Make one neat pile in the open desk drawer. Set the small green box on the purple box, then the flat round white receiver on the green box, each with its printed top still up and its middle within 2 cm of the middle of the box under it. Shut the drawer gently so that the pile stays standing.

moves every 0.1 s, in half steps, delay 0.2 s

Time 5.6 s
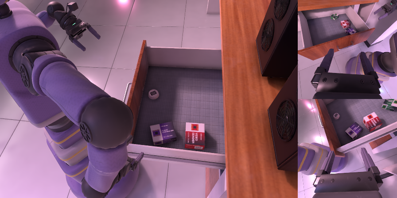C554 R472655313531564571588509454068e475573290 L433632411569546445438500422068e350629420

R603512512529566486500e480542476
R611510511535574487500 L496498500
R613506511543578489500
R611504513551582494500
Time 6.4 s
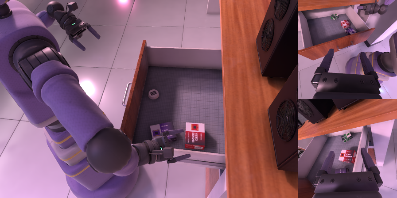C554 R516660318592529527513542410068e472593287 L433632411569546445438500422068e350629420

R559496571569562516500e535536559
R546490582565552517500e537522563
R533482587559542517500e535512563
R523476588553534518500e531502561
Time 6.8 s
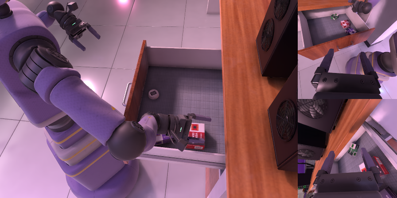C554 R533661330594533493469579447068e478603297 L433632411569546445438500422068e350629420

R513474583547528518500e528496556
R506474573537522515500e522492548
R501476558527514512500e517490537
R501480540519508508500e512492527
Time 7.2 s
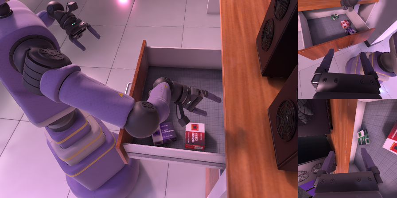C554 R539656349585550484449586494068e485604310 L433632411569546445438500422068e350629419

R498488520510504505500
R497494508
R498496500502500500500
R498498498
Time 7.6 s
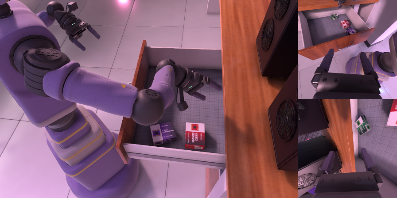C554 R540652359580558486443582510068e488602316 L433632411569546445438500422068e350629420

hold
hold
hold
hold
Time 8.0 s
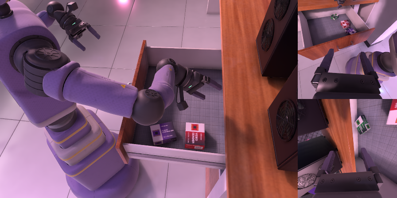C554 R540652359580558486443581511068e488602316 L433632411569546445438500422068e350629420

R496496498
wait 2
L498500502
L501502510500498500500
L502506522502494502500
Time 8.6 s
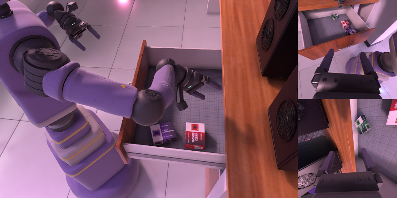C554 R540652359580558486443581511068e488602315 L433632411569546445438500422068e350629420

L506514545504490506500
L509520565505488508500
L514526581505484508500
L515530589507480511500
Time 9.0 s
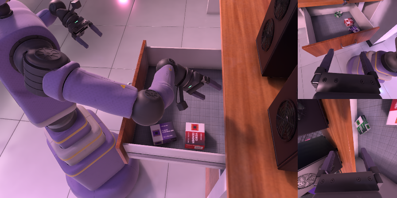C554 R540652359580558486443581511068e488602315 L434634419571549449442499419068e351629421

L513528585507480511500
L512522573505484508500
L508516551506488506500
L503510532504492504500
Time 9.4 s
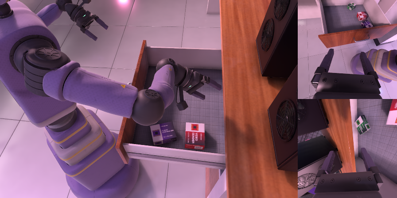C554 R540652359580558486443581511068e488602315 L438641437573556461453499412068e355627427

L501504514502496502500
hold
L498498500
hold
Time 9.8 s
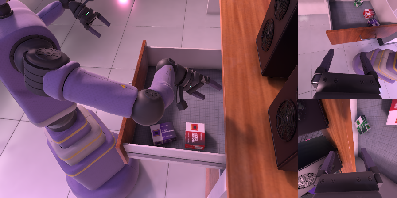C554 R540652359580558486443581511068e488602315 L439643443573559465457499410068e358627430

hold
hold
hold
L496498496
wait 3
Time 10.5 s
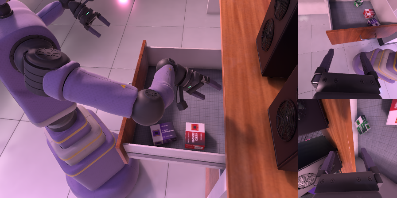C554 R540652359580558486443581511068e488602315 L439642443573559465457499410068e357627430

R498500500 L498498500
R498504500
R498510500e498522502 Le508510505
R498514498e496534500 L498498498e507516507
R498518498e498534500 Le505516510
R498520498e498536502 Le505516512
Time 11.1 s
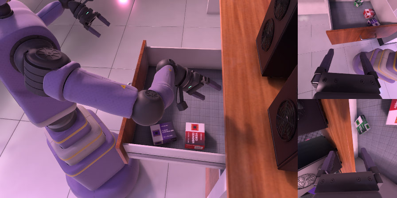C554 R540653359580558486443581511068e487604315 L439642443573559465457499410068e358627430

R498526498e498540502 L498496500e505520514
R498530498e500544502 Le505522516
R498532500e500546502 Le507524519
R498536500e500550502 Le507526519
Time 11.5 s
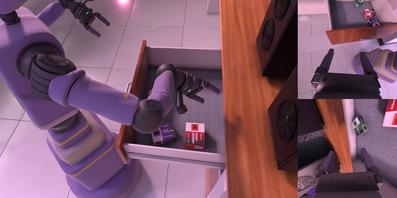C554 R539659359580558486443581511068e487612314 L439642443573559465457499410068e358631432

R498538500498500500500e500552502 Le507526519
R498540498e500552502 Le508526521
R498540498e500552502 L498498498e508526521
R498542500e500552502 Le510526521
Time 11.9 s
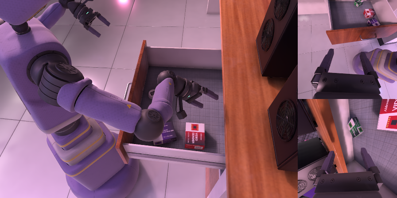C554 R539667359580558486443581511068e487622314 L439642443573559465457499410068e358637436

R498542500e500552502 Le510524521
R498540500e500550502 Le510522521
R498538498e500550502 Le510520521
R500538498e500548502 Le510520521
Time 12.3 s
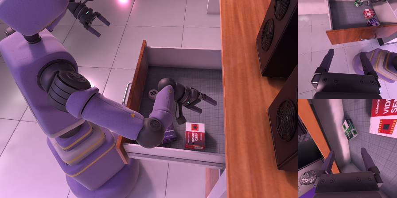C554 R539677359580558486443581510068e486633314 L439642443573559465457499410068e360642440

R500536498e502546502 L498500498e510520521
R498532500e502546500 Le510520521
R498526500e500544500 Le510516521
R498524498e500538500 Le509512517
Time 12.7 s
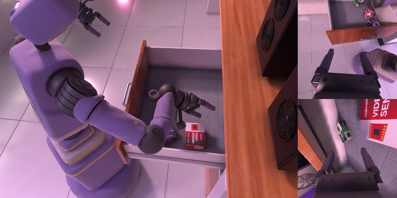C554 R540686359580558486443581510068e486644313 L439642443573559465457499410068e361647444

R498520498e498532502 Le507510513
R498516498e498526504 Le505508508
R498512500e498522504 L498502500
R500506500e498518504
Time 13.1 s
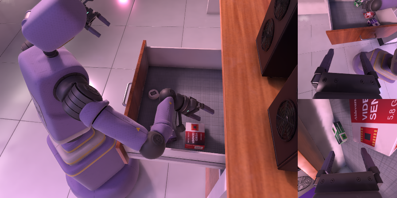C554 R539691359580558486443581510068e486652312 L439642443573559465457499410068e362649448

Re496512504
R498498498502500498500
hold
R498500500500500500500
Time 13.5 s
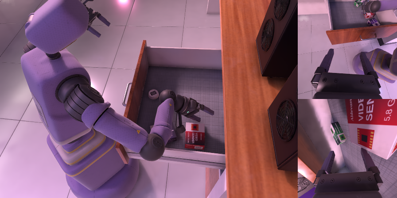C554 R540693359580558486443581510068e486655312 L439642443573559465457499410068e363650448

L498500498
R502500498
R512500495
R525498494
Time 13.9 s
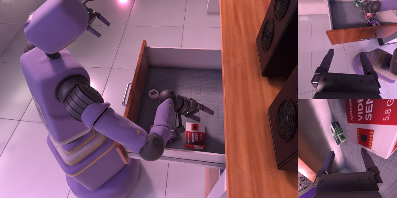C554 R539693359580558486443582511068e485655312 L439642443573559465457499410068e363650448

R541498493
R553498492
R545498494
R529498494
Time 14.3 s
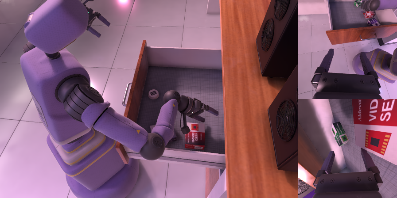C554 R545693358580558486443582511068e486654313 L439642443573559465457499410068e363650448

R512498497
hold
hold
R506500498500494500460
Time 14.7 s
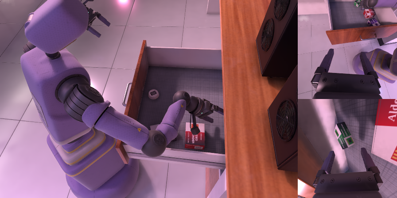C554 R553693357580558486443582511068e487654315 L439642443573559465457499410068e363650448

R516504497502490500460
R529506494502482500460
R541504493502476500460
R549502492502480500460
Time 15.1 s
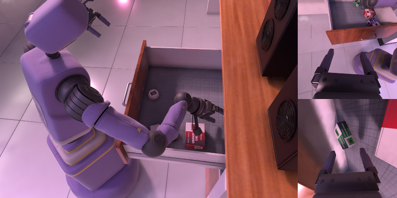C554 R555694357581558489443581509055e487654315 L439642443573559465457499410068e363650448

R551500490502486500500
R541502491
R529504492
R516506495
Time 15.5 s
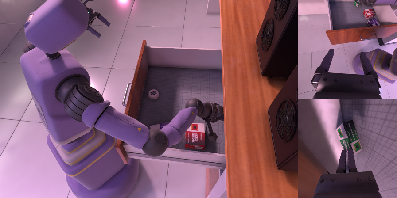C554 R565695355581558502442581502000e488652315 L439642443573559465457499410068e363650448

R506506496
R500504498
hold
hold
